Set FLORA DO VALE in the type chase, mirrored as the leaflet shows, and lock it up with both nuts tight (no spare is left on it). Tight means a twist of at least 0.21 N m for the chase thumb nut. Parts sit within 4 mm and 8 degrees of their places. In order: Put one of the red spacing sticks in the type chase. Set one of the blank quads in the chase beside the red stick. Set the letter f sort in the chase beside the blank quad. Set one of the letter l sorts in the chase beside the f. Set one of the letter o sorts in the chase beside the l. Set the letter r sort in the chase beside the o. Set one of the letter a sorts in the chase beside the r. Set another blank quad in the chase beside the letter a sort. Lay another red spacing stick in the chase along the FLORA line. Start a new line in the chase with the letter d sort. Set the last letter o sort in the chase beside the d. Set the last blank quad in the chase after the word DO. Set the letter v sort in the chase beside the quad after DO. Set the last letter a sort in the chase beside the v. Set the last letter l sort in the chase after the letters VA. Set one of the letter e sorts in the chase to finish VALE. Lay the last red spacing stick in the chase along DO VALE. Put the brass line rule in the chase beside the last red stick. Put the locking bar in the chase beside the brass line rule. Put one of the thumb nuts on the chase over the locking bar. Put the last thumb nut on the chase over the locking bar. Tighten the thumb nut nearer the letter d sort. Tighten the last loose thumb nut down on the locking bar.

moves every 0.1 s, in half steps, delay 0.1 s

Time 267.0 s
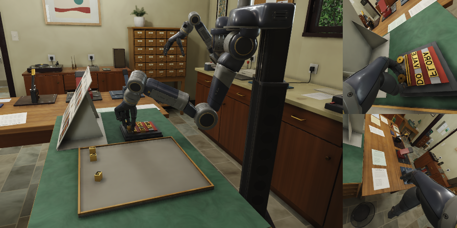C520 R506539636500600500405500530096t515488623i521606624m504606625r487607622l472604602e579543655 L456605497505600495568493427026t516475625i525433626m507434625r490457556l478459551e536587481

L500498498500416502500r500502507l501502506
L500500498500416500500r500500504l500501503
L500500498500416500500t499500500r500500502
L502500498500416500500r500500502l500500502
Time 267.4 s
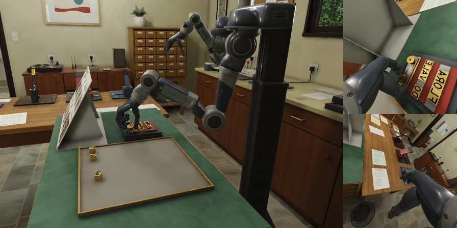C520 R506539636500600500405500530096t515488623i521606624m504606625r487607622l472604602e579543655 L456604497507600499598493482035t516478625i524428626m507428625r490459562l478460556e545589484

L502500498500414500500
L500498498500414500500r500500502
L501500496500416500500r500500502l501500502
L503502497500422500500
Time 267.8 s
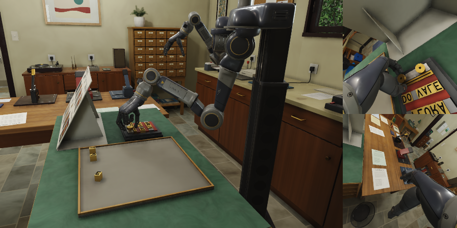C520 R506539636500600500405500530096t515488623i521606624m504606625r487607622l472604602e579543655 L456605497506600503592493538035t515479625i524428626m507428625r490459564l478460558e543589487

L502500498500452500500
L500498498500484500500r500501501
hold
L502500498500500500500
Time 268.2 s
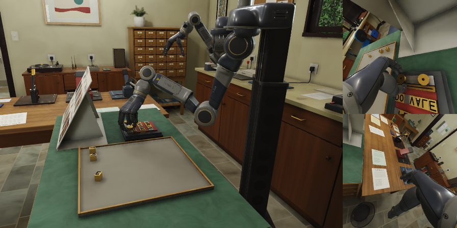C520 R506539636500600500405500530096t515488623i521606624m504606625r487607622l472604602e579543655 L456605497504600505566493575035t515479625i524428626m507428625r490459565l479460559e539587491

hold
hold
Lt500495500i500505500m499504500
L500498498t500494500m499505500
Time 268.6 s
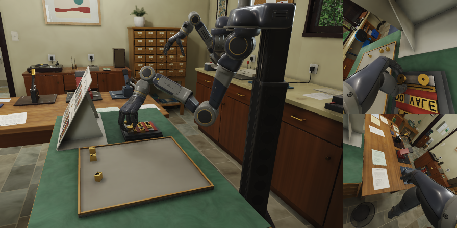C520 R506539636500600500405500530096t515488623i521606624m504606625r487607622l472604602e579543655 L456605497504600505566494575035t515479625i524428626m507428625r490460566l479460559e539587491

Li500506500
Lt500495500i500506500m500505500
Lt500495500i500506500m500504500
Lt500500499i500506500m500505500
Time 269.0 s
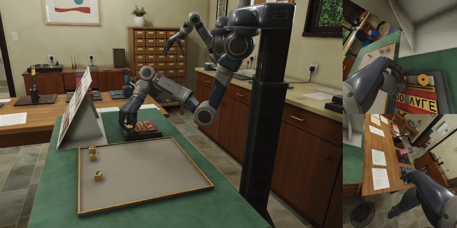C520 R506539636500600500405500530096t515488623i521606624m504606625r487607622l472604602e579543655 L456605497504600505566494575024t515473625i524435626m506433625r490460566l479460559e539587491

Lt500498499i500502499m500501500
Lt501489497i499504498m500503498r500500499l500500499
Lt502480495i498507497m500506497r500500497l500500497
Lt502476493i498510497m500509496
L503498497500506500500t502478493r500500497
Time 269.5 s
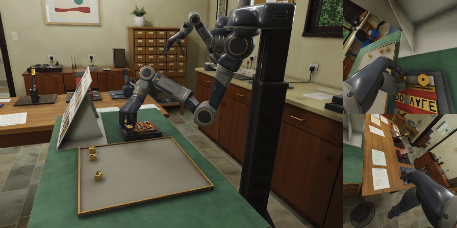C520 R506539636500600500405500530096t515488623i521606624m504606625r487607622l472604602e579543655 L456605497504600505566493575019t515471624i524438625m506436625r490460565l478460558e539587491

L501500496500536500500i498511497r500500497l501499498
L500500498500570500500t501479493l501499498
L502500498500584500500r500500497l501499498
L501500496502586500500
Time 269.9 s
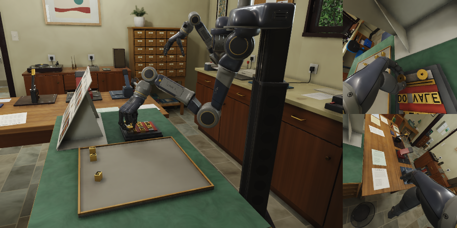C520 R506539636500600500405500530096t515488623i521606624m504606625r487607622l472604602e579543655 L456605497506600503584493554018t516471624i523438625m506436625r490460561l479460555e542588488

L501500496502588500500i499511496r500499497l500500498
L500500498500588502500
L500500498500586502500
L500498498502586500500i498510497r500499498l500499498
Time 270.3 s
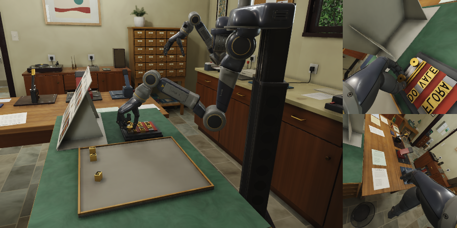C520 R506539636500600500405500530096t515488623i521606624m504606625r487607622l472604602e579543655 L456605497507600499599493491018t516471624i524438625m506436625r490459558l479459553e545589484

L500498498502588500500
L500500498502588500500e452484493
L500500498500588500500r500499499
L500498498500582500500
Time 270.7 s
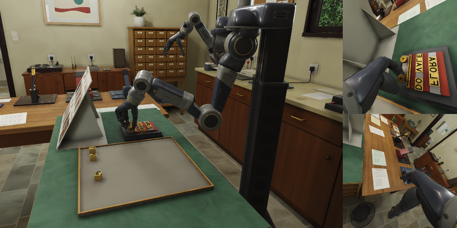C520 R506539636500600500405500530096t515488623i521606624m504606625r487607622l472604602e579543655 L457605497505600496573493432018t516471624i524438625m506436625r490459557l478458551e538587482

L500498498502552500500
hold
hold
hold
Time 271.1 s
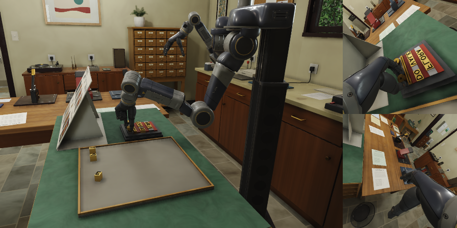C520 R506539636500600500405500530096t515488623i521606624m504606625r487607622l472604602e579543655 L457605497503600494542494409018t516471624i524438626m506436625r490458556l478458551e531584480

L498498498500498500500t499489497i499505498m500504498
L498498498500496500500t501500500i500501500m500501500
L500498498500494502500t500502500i500499500m500499500
L500498498500486502500t500503500i500497500m500497500
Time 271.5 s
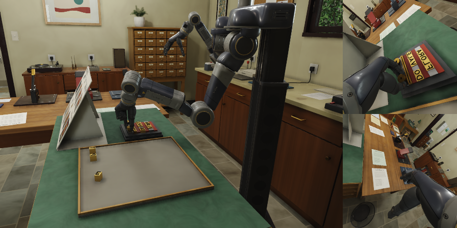C520 R506539636500600500405500530096t515488623i521606624m504606625r487607622l472604602e579543655 L456605497503600494543494410021t517472625i524437626m506436625r490458556l478458551e531584480

L500498498500458500500t500503500i500496500m500496500
L500498498500430498500t499506500i500491500m500493500r500501502l500501501
L502498498500418500500t499504500i500493500m500495501r500503503l500501503
L502498498500416500500r500501506l500501503
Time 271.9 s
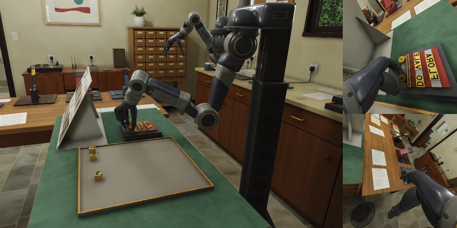C520 R506539636500600500405500530096t515488623i521606624m504606625r487607622l472604602e579543655 L456604497506600496574493433032t516477625i524430626m506430625r490459557l478459552e536587481

L502498498500416500500r500501504l501501506
L500500498500416500500t499500500i499500500r500500503
L500500498500416500500r500500502
L502500498500416500500r500500502l500500502
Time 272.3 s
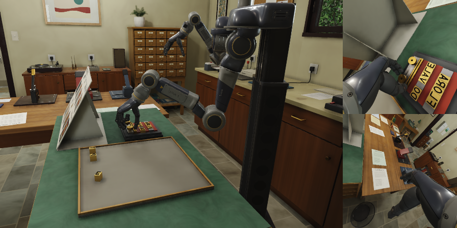C520 R506539636500600500405500530096t515488623i521606624m504606625r487607622l472604602e579543655 L456604497507600500599493491035t515478625i524428626m507428626r490460562l479460558e545589484

L502500498500416500500r500500502
L500500498500416500500r500500502l500501501
L501500496500416500500r500500502
L503500497498422500500
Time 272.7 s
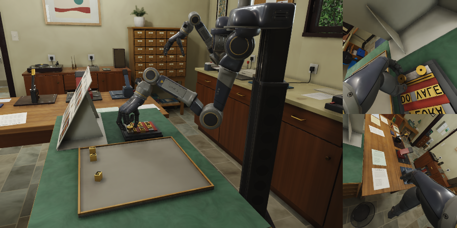C520 R506539636500600500405500530096t515488623i521606624m504606625r487607622l472604602e579543655 L456605497506600504585493552035t515478625i523428626m507428626r490460565l479461559e543589488

L502500498498452500500
L502500498500484500500
hold
L500498498500500500500
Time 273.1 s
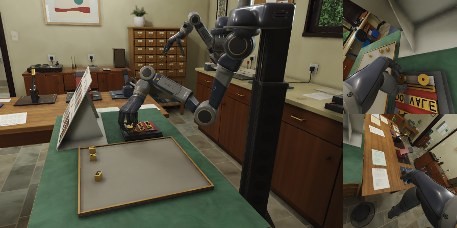C520 R506539636500600500405500530096t515488623i521606624m504606625r487607622l472604602e579543655 L456605497504600505566494575035t515478625i523428626m507428626r490460566l479461559e539587491

hold
Lt500495500i500505500m500505500
L502500498t500494500i500506500m500506500
Lt500494500i500506500m500506500
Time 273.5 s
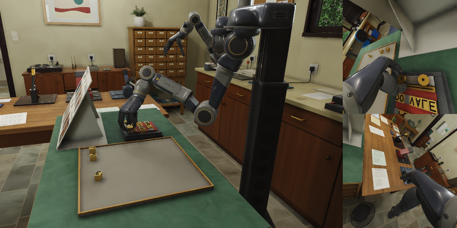C520 R506539636500600500405500530096t515488623i521606624m504606625r487607622l472604602e579543655 L456605497504600505566494575030t515476625i523430626m507431626r490460566l479461559e539586491

Lt500494500i500506500m500506500
Lt500499500i500506500m500506500
Li500506499m500501499
Lt500491497i500504498m500504497
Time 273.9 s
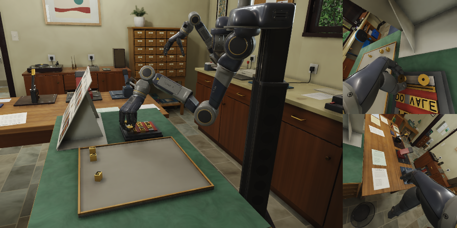C520 R506539636500600500405500530096t515488623i521606624m504606625r487607622l472604602e579543655 L456604497504600505566494575022t515473625i524436626m507436627r490460566l479461559e539587491

Lt501482494i499507497m499507496r500500497l501499498
L502500498500506500500t501482495
L500500498502536500500r500500497l501500497
L500500498502570500500m500507498r500500497l500500498
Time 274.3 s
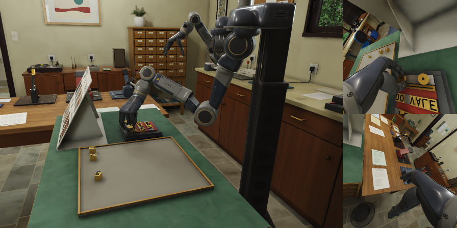C520 R506539636500600500405500530096t515488623i521606624m504606625r487607622l472604602e579543655 L456605497505600504570494571019t515471624i524437625m506436625r490460563l479460558e539587491

L500500498500584500500l500500498
L500500498500586500500t501482495i499508498m500508498r500500497l500500498
L500500500502586500500t501480494i498509498m500509497r500500497l500499498
L502498500502586502500t501478493i498510497m500509496l500499498
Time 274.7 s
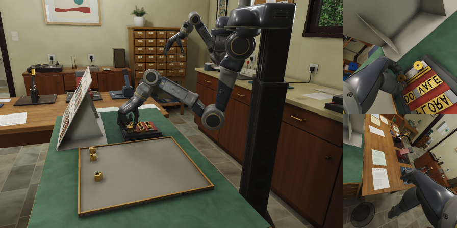C520 R506539636500600500405500530096t515488623i521606624m504606625r487607622l472604602e579543655 L456605497507600501598493516019t516471624i524437625m506437625r491460560l479460555e545589486

L502500498502588502500r500499498l500499498
L500500498500588500500l500499498
L500500498500586500500t500478493r499499498l500499498
L502500498500586500500
